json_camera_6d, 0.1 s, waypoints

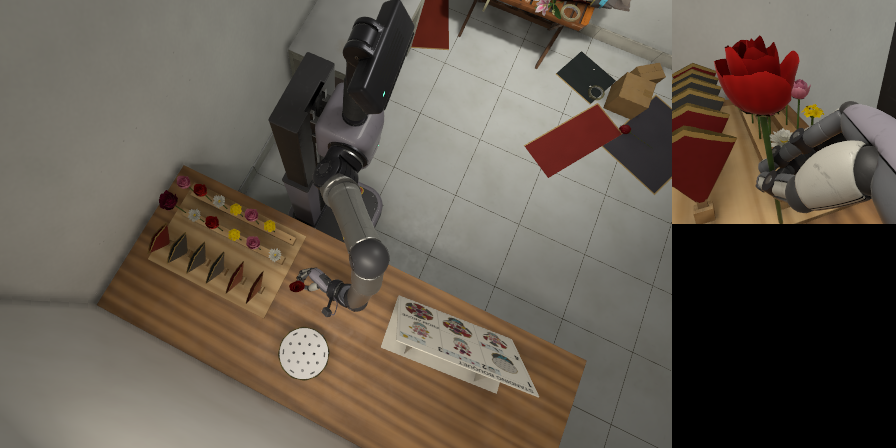R -118 189 1227, -77 32 54, -36 -93 4, 0, tips 13 33 104, 18 42 105, 3 45 105, -11 39 103. Base. Camera 1427, 1 -23 -97
{"arm": {"position": [-0.118, 0.189, 1.227], "rotation": [-0.521, 0.162, -0.838, -0.359, -0.932, 0.043], "gripper": 0.000, "thumb": [0.013, 0.033, 0.104], "index": [0.018, 0.042, 0.105], "middle": [0.003, 0.045, 0.105], "ring": [-0.011, 0.039, 0.103]}, "base": [0.000, 0.000, 0.000]}

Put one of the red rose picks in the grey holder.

{"arm": {"position": [-0.112, 0.225, 1.209], "rotation": [-0.478, 0.250, -0.842, -0.494, -0.869, 0.022], "gripper": 0.000, "thumb": [0.014, 0.041, 0.101], "index": [0.017, 0.038, 0.103], "middle": [0.003, 0.044, 0.104], "ring": [-0.011, 0.039, 0.103]}, "base": [0.000, 0.000, 0.001]}
